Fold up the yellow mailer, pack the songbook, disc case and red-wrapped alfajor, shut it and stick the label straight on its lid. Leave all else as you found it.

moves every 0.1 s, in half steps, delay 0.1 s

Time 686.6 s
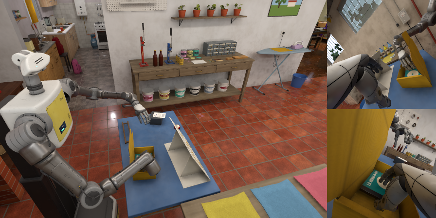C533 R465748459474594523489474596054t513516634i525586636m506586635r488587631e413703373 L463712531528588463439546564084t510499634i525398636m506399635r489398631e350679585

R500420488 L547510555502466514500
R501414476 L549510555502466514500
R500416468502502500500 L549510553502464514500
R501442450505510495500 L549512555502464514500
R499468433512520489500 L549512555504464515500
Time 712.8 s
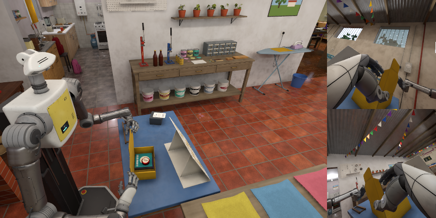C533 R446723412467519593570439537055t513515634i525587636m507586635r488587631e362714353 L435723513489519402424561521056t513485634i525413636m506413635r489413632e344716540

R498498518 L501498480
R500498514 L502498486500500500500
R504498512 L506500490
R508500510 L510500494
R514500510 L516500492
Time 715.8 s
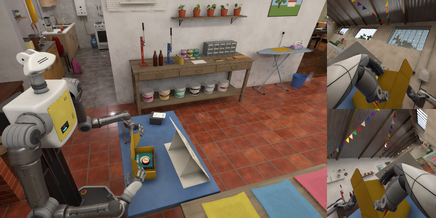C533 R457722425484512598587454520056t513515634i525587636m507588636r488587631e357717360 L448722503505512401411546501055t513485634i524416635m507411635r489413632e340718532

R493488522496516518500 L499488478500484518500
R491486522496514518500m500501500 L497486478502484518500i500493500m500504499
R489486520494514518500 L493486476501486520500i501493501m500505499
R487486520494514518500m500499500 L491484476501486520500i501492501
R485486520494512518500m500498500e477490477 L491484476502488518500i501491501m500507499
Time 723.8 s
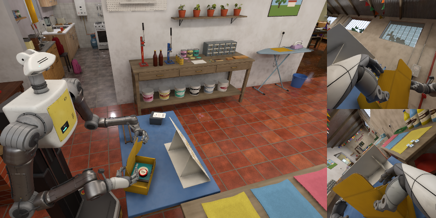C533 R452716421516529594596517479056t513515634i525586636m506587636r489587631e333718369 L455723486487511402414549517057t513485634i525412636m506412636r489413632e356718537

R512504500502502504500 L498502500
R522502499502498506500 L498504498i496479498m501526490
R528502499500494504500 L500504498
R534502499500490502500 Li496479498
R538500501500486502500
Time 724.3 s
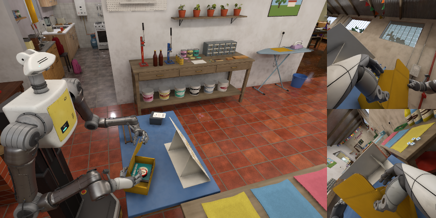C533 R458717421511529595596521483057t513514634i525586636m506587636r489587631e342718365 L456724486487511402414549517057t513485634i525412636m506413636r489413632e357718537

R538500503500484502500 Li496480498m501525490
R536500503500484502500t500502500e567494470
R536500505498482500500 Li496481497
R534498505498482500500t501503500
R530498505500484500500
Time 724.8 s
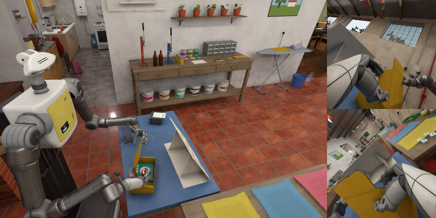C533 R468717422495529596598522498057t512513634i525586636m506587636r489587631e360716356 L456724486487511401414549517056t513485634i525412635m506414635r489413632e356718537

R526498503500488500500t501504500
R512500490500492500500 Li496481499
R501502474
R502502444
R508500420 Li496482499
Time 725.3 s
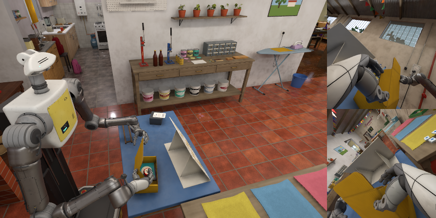C533 R471717416489529595597522505055t513515634i525586636m506587636r489587631e365713349 L455724486487511402414549517056t513485634i525413635m506413635r489413632e356718537

R508498412
R504496420t500501500
R493494448t500499500
R483494476t500498500 Lm502523491
R484496494
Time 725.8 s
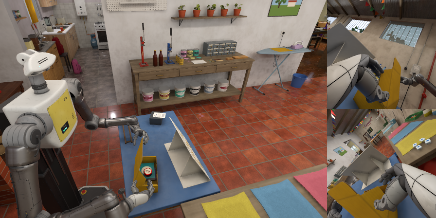C533 R471717400489529595597522505054t513516634i525586636m506587636r489587631e364708340 L456724486487511401414549517056t513485634i525413635m506414635r489413632e356718537

hold
hold
hold
Li495482499
hold
R498498502
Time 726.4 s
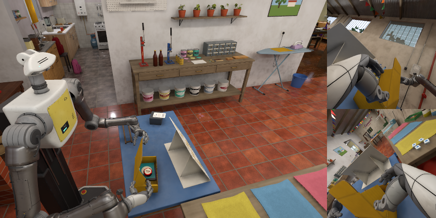C533 R470717400489529595597522505055t513515634i525586636m506587636r489587631e363708339 L456724486487511401414549517056t513485634i525413635m507414635r489413632e356718537

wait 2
Li494482499
Lm501522491
R494496500500500498500 L496498502
R476494491500504494500 L490500500
R454490483500506492500 L484500500
R444494487500506490500e432506510 L478498499
R446498499502506488500e435510518 L478498499i494482499
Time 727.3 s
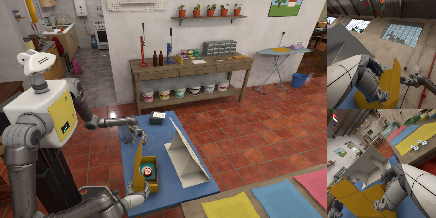C533 R465716397493529595598518502055t513515634i525586636m506587636r489587631e353708340 L454724486487511401414549517055t513485634i525413635m506414635r489413632e354718537

R458502511502506490500e449510521 L480500499m502522491
R472502517e465508519 L484500500
R483500526500502498500e481508520 L490500500
R489500530
R493500520
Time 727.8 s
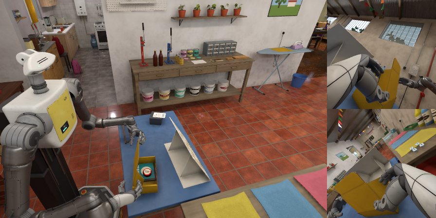C533 R457716401498529596599512498055t513515634i525586636m506587636r489587631e344711345 L450724485487512401414549517056t513485634i525413636m506413635r489413632e351718536

hold
hold
R498498500
R500498502500500502500 Li493483499
R514500508500496514500
R528502517497496524500
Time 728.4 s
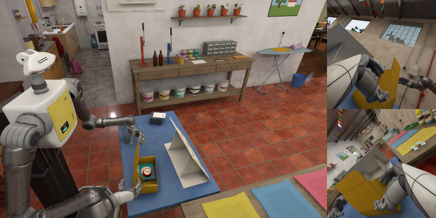C533 R457716404496529596599516499055t513515634i525586636m506587636r489587631e347711345 L450724486487511402414549517056t513485634i525414636m506413635r489413632e351718536

R530502519497498520500 L498498500
R522502519i500501500 Lm502523491
R511502522
R509498524 Li494482498
R507498524 Lm503523491
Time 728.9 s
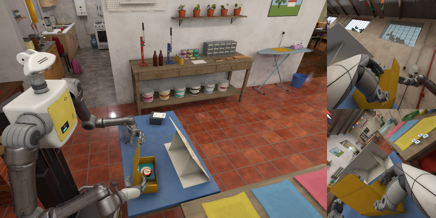C533 R463717408493529595597525500055t513515634i525586635m506587636r489587631e354712346 L450724485487511402414549517055t513485634i525414636m506413635r489413632e351718537

R505498526
R501496526
R499494526
R497494526
R499496524 Lm502522492
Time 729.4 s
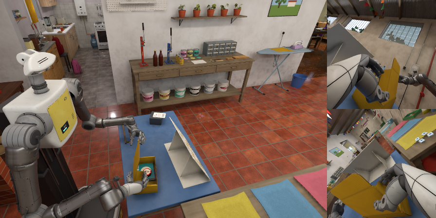C533 R464717416493529595597525500056t513515634i525587635m506587636r489587631e357714350 L450724485487512402414549517055t513485634i525414635m507414635r489413632e351718537

R500496516 Li493481498
R498498506500498500500
Lm501511496
Li501510501m500488505
Li503516502m499484506
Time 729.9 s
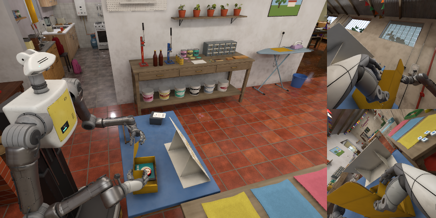C533 R464716417492529595597525500057t513514634i525587636m507587636r489587631e358714351 L450724485487512402414548517055t513485634i521398634m508431630r489413632e351718537

Rt500501500m500499500 Li503515502m499484505
R496498500500500498500i500497500r500497500 L498500502500498498500t500502500i502505500m499488503r500498500
R494498500502496496500i500493500r500493500 L498500504502498494500i501501500
R492498502502494496500i500490500r500490500 L498500506502496492500
R492498504502492496500t500505500i500499500m500499500r500497500 L498498506502496490500
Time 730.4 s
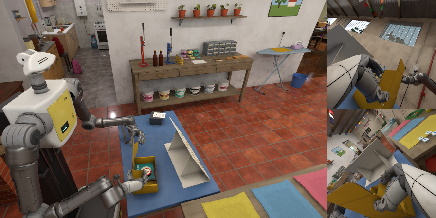C533 R463716418491528595597523503056t512513634i525583636m507587636r489580631e357714350 L450724486489513401415551516059t513486634i525411636m507412636r489411632e350718536

R492498506502492496500t501512499i499499499m500497499 L496498506502496490500
R492498510502490496500t501518498i499496499m500496499 L496500508502496490500
R492498514502490496500t501514498i499493499 L498500508500496492500
R492498514502490496500t500513498i499489498m500495499r500499500 L498500508500496492500
R492498514502492496500t499508499i500489499m500494500r500496500 L498500506502498492500
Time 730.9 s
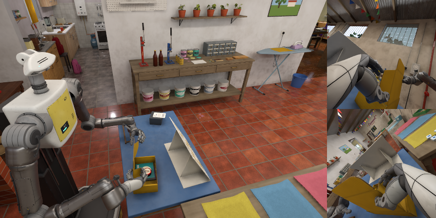C533 R461716420483527595597519511039t515526633i524580635m507582634r489581631e359713348 L450724488494515401419558514059t512487634i525411636m507411636r489411632e349718535

R492498512502494496500t499507499i500491499r500495500
R492498510t498507499i500493499m500496500r500495500
R492498510500498498500t498508498i500494499m500496499r500496500
R490500508500498496500t498503500i500497500m500497500r500496500
R490500506500500496500t497502500i500497500
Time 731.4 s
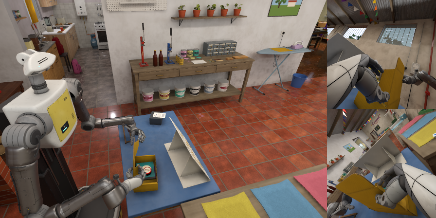C533 R459716422481527594597517515026t516532632i525573634m506575634r489573631e359713349 L450724488494516401420559514059t512487634i525411636m507411636r489411632e349718535

R492498506500500496500t497502500i500497500m500498501r500497500
R494498506500500496500t497504499i500496500m500498500
R494500504t497505499 L498498500
R496500502502500498500t497507498i500497499
Rt496507498m500499500
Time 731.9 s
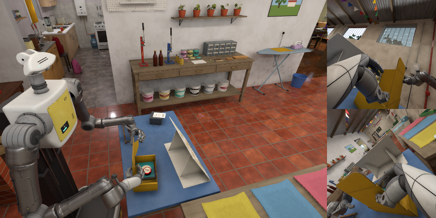C533 R458716423482527595598514515022t516533633i525570635m506573634r489570631e357713349 L450724488494516401420559514059t512487634i525412636m507411636r489411632e349718535

R498498500500500500500t496508498i499495499m500496500r500499500
Rt496507498i499494499r500497500 Li500500499
Rt496507498
Rt495507499i500494499m500498500r500497500
Rt495507498
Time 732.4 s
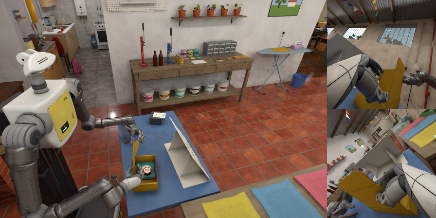C533 R458716423482527595598514515017t516536632i525568634m506569634r489567631e357713349 L450724488494516401420559514059t512487634i525412635m507411636r489411632e349718535

Rt495507498i500494499m500498499r500498500 Li500500501
Rt495508498r500498500
Rt494507498
Rt494506498m500499500
Rt494506498i499495498m500498500r500499500
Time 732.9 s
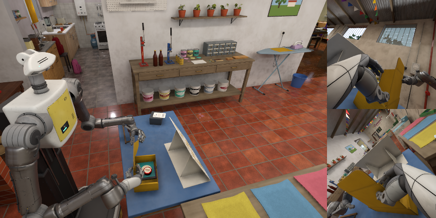C533 R458716423482527595598514515012t517539632i525566635m506567634r489565631e357713349 L450724488494516401420559514059t512487634i525412636m507411636r489411632e349718535

Rt494506498
Rt494506498i499495499
Rt494506498
Rt494506498r500499500
Rt494506498i500496499m500499500
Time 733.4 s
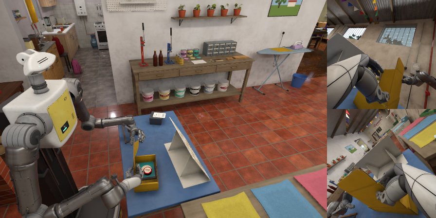C533 R458716423482527595598514515009t517539632i525564634m506565634r489564631e357713349 L450724488494516401420559514059t512487634i525412636m507411636r489411632e349718535

Rt494506498
R498500502t494507498
R498502502t494507498m500499500r500499500 L496498498
R498504502t494506498i499496499 L498498496
R498506502t494506499 L502498492500500504500
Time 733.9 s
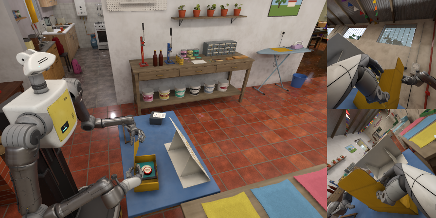C533 R458717423482527595598514515007t517541632i525563634m506564634r489563631e357713350 L450724488494516401420559514059t512487634i525412636m507411636r489411632e349718535

R498506500t494506498m500499500r500499500 L506498486498498506500
Rt494506498i500496499m500499500r500498500 L510498484496494510500
Rt494507498 L510498482496490514500
Rt494506498m500499500 L509496480496486516500
R498500500t494506498r500498499 L507494480498484518500i500499499
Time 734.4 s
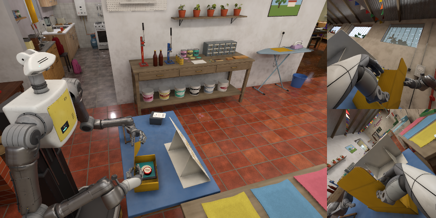C533 R458717423482527595598514515005t517542632i525562634m506563634r489562631e357713350 L452724485500513401414551507059t512487634i525413636m507411636r489411632e347719532

Rt494506498i499496499m500498500 L505492478499484520500i500498499
Rt494505498 L503488478499484522500
Rt495505499i499497499m500499500 L501488478499484522500
Rt495504499r500499500 L499486478499484522500i501497501
Rt496502499i500499500m500501500 L497486478501486522500
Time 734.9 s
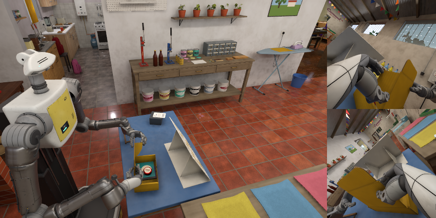C533 R458717423482527595598514515005t517541633i525561634m506562634r489561631e357713350 L454722479512513402406532493060t512487634i524413635m507410636r489411632e338719530

Rt497501500i500501501 L495484476503488522500m500502499
Rt497500500m500501501 L493484476503488522500i501497500
Rt498500500i500501500m500501501r500501500 L494486482502490516500m500503499e482500486
Rt498500500 L496492490500494508500e492500492
Rt499500500 Lm500500501e500500498
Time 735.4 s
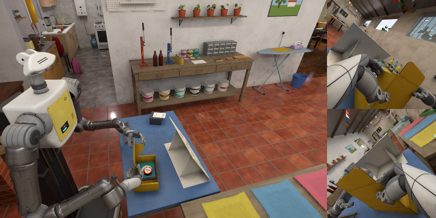C533 R458717423482527595598514515010t516538634i525563635m506564635r489562631e357713350 L453719475518517403403517484060t512487634i525409635m507412635r489411632e332718529

Rt499501500 L500498500i500501500
Rt499501500r500501500
Rt499501500 Li499501500
Rt499501500 L498498496502500502500
L498496490504498508500
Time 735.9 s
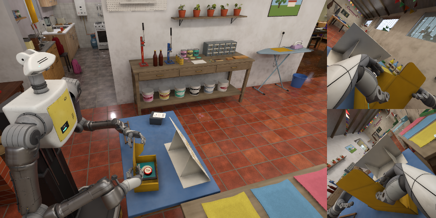C533 R458717423482527595598514515011t516537634i525563635m506564635r489563631e357713350 L454719475519517403403517484060t512487634i525410635m507412636r489411632e332718528

L498494484504494516500e495506472
Ri500500501 L499490478503492520500i500501501e497506468
Rm500501500 L501488478505492522500i500502501e503506466
L503484478507496526500e515506470
Ri500499499 L505484478505498528500i500501500e525506481
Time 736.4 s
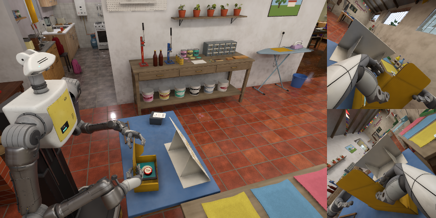C533 R458717423482527595598514515012t516537635i525564636m506565635r489563631e357713350 L454717470520525405402499479059t512487634i525412636m507412636r489411632e332720521

L505488480504500518500e524504491
L502494482e516504498
Rm500499500 L500496488e508502502
Li500500499e504500502
hold
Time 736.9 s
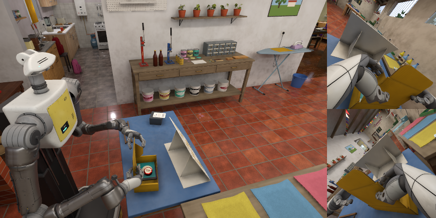C533 R458717423482527595598514515012t516536635i525564635m506565635r489563631e357713350 L455715467518528406403492479059t512487634i524412635m507412636r489411632e336720520

hold
Li501499500
R498496502 L502498498500502500500t501497500i501500500m500504499r500504500
R496494502500502500500 L510498492500508498500t501493500m500508499r500507500e527500535
R496492502500504500500 L512498488500512498500t502490500m500510500r500510500e539498553
L510498490500512498500t502489500m500499500r500510500e537496551
R500496502 L506500490498510500500t502490500r500511500e531494539
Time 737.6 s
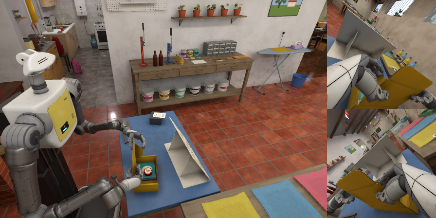C533 R458717423484527595598514513013t516536635i525564635m506565635r489563631e356714350 L457715465513528405401492485047t514479634i525412635m506420635r489419632e342720528

L508502490498510504500t500501500m500501500r500504500
R506498500t500501499 L510506490498510508500t500498499i499504500m500506500r500497500
R512500502500500504500 L512508492498510514500t500497499
R518502502498500512500 L514510492497506520500t500495499
R522504503497500522500t500502500 L518510494497502526500t500495499i500503500m500504499
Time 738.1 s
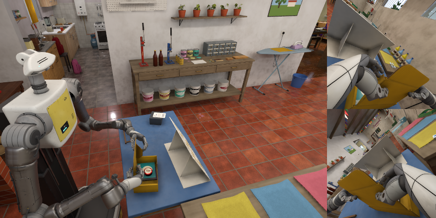C533 R460717423483526595598516513013t516535634i525564635m506564635r489563631e359714350 L460717463502527404401485494042t514475634i525415635m506420635r489422632e351719533

R526506503497498528500t499506499i499498500 L518510494497502528500t500494499i500504500r500502500
R528508505497496530500t499508498m500499499e554494501 L520510495497504530500t500494499i500504500m500504500
R528510505497496532500t499506499 L522510497495504532500t500493499i500504500m500504500
R528512505499496532500t499504499 L522512499495504532500t500492499i500504500m500505500r500502500
R526516505499496530500t499503499i500499499 L520514501495506530500t500491498i500504499m500505499r500502500
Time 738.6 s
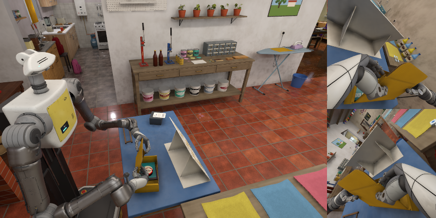C533 R467719424474522594590542515011t516536634i525564636m506564635r489563631e373711350 L465720461493522403409458497032t515470633i524421635m507423635r489424632e363718534

R526516505499494530500t499503499m500501501 L520514501495508530500t500490498i500504499m500506499r500503500
R524518505501492532500t499502499 L522516501493508530500t500491498i500504500m500507499r500503500
R524520505501492532500t499502499 L524518501493506530500t499493499i500503500
R522520505501494530500t499503499 L522520501493506530500t499493499i500503500m500506499r500502500
R520518505499496530500t498505499i500499500m500499499 L518520500493506530500t500491498i500503500r500503500
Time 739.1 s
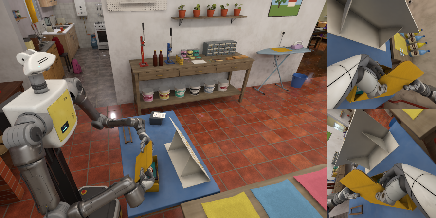C533 R474724425463512592573566521012t516536634i525564635m506564635r489563631e388707350 L471724461482512402424435506022t516465633i524426634m507428635r489428632e376715536

R512514502499496522500t498509498i500498500m500498499r500499500 L512516500495504522500t499491498i500503500m500505499
R504506502500498510500t497509498i500497500 L506508500498500510500t499491498i500503500m499505499r499503500
Rt497506498 L500500500t499492498m499505499
Rt497502499i500498499 Lt499495499m500505499r500503500
Rt498501499 Lt498494498i500502499
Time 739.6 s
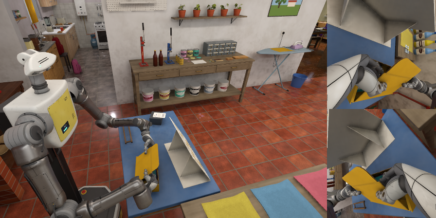C533 R476726425460506592563575522007t517540633i525563635m506563635r489562631e392706351 L473726461478506403434426510014t517461632i524430634m506432635r488432632e380714536

Rt498500500i500499500 Lt498493498
Rt499500500 Lt499492498i500502500m500504499r500501500
R500490500500500490500t499500500 L502492498502502492500t499496499i500501500m500502499
R500476502503502476500i500500499 L506480498503502476500t500501500i500499500m500499500r500499500
R498470494501502468500i500501499m500501500r500501500 L502472506505504468500i500498500
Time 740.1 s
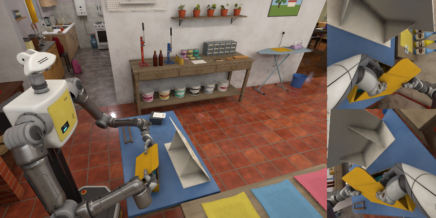C533 R476725425461508592567571522009t517538634i525563635m506563634r489562631e391706351 L474725461478508403430429510013t517461633i525432634m507434635r489434632e380714536

R494474482499498468500t500500499m500502500 L490472518507504468500m500499500r500498500
R493478470497496466500t500500499i500501500r500502500 L483474530509504468500
R491480464495494466500t500500499i500501500m500502500r500502500 L481476538511506466500
R493478454495496464500t499496500i500505500m500505500r500506500 L479474545511506464500
R495476446495496462500t499491500i499510500m500509500r500511500 L479474553511504464500
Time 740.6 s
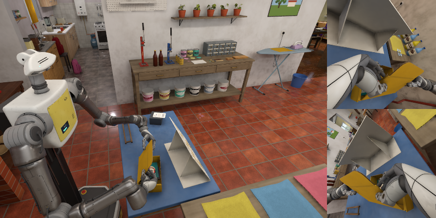C533 R475719419463523590585548523016t516534634i526567635m507566635r489565631e385706345 L471719468479523405412452508018t516464633i525429634m507431635r489432632e373713543

R496478440495496462500t498487500i499514500m500511501r500512500 L478476559509504462500t500498499
R498476436495496460500t498487500i499512500m500512501r500513500 L480476563511504462500t500502500i500499500m500498500r500499500e461492535
R474492441491498466500t498489500i500510500m500512500r500512500 L475488551517502468500t499505501i500499501r500496500
R439514452483502476500t498490500i500509500m500511500r500511500 L463508529525498477500t499506501r500497500
R411530462476506481500t498490500i500509500m500511500r500511500e397508479 L454520513528496483500t499504501
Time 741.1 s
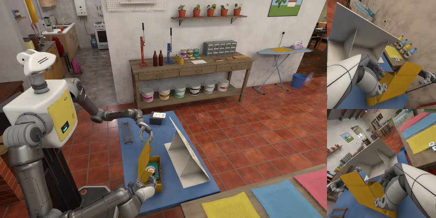C533 R472717403472541587596519522050t513518634i525584635m507583635r489584631e372705337 L466716482487541410402481506020t516465633i525428635m507430635r489430632e361711551

R405534463474506481500t498490500i500510500m500511500r500511500e388506487 L450520507530494483500t499503501i500501500m500499500
R409532476472506483500t498490500i500510500m500511500r500511500 L452520507530494485500
R418528494472506483500t498490500i500511500m500511500r500510500 L454522509530496485500
R435518522470506481500t498489500i500511500m500511500r500510500 L456524509532496485500
R457504555471506479500t498489500i500508501m500510500r500510500 L456524507532494485500
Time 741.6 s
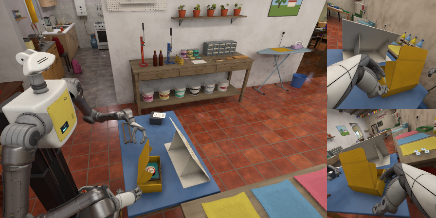C533 R450726396486565575599507513084t511501634i525601635m507601635r489601631e345706338 L454723485499566425400496498024t515469634i525429635m507429635r489429632e346713548

R472494575471506479500t499491499i500509500m500510500r500509500e470540577 L458524503530494485500
R480490585471506479500t499495499i500506499r500507500e481546596 L460524499530496483500
R482490588471506479500 L464526491532496483500
R484488588469508479500 L466528481532494485500
R488484584469508479500 L471530469532494485500
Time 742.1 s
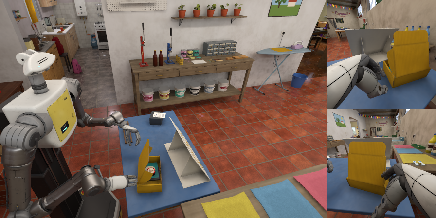C533 R444726413502582557599492507104t509490633i525612635m507613635r489613632e339715356 L445730486512583445401510494024t515469634i525429635m507429635r489429632e334715540

R494476580469506479500e510520580 L477532459532494483500
R504462572469506479500e539512543 L481536449532494483500e460504421
R514446562471506479500e571510520 L486536442532494485500e474502439
R520438557471506479500e596508513 L490536440530496485500e485500456
R521434553471508479500e614504511 L490536440530496485500e493502464
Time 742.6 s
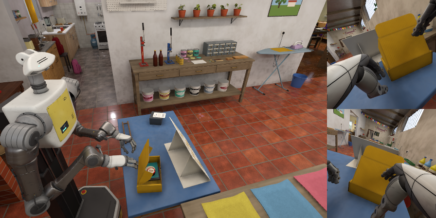C533 R446716434524593528596473505104t509490633i525612635m507613635r489613632e350721376 L440740475528593476404528494024t515469634i525429635m507429635r489429632e322717517

R519432549471508479500e624498513 L490538440532494483500e501502470
R513432544471506479500e619492523 L488536440532494483500e511506478
R507450530476504485500e581492526 L491526454522498487500e514504488
R500476514e534496515 L495510480510500494500e510502498
R498494502
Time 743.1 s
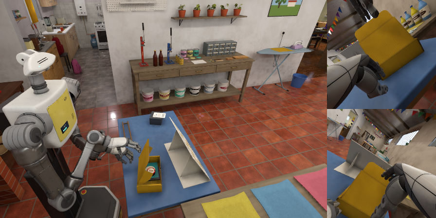C533 R450701444541591503591459507104t509490633i525612635m507613635r489613632e374720381 L438749462541591500409541499024t515469634i525429635m507429635r489429632e324718512

hold
hold
hold
hold
R498500500 L500498500
